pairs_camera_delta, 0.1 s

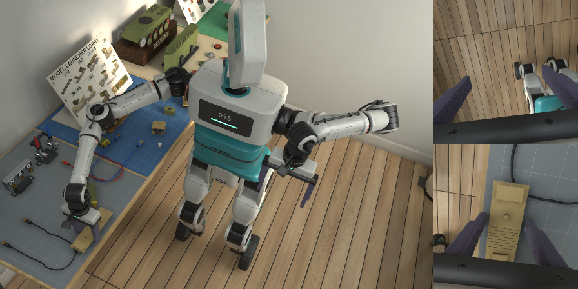R -481 332 1516, -9 67 74, -91 -35 21, 71. L 200 151 1254, -9 67 74, -90 -36 22, 128. Base. Camera 2191, 9 -67 -74

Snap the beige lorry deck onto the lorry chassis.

R: position x=+0 y=+0 z=+0 rotation rx=+0.0 ry=+0.0 rz=+0.0 grip=-16
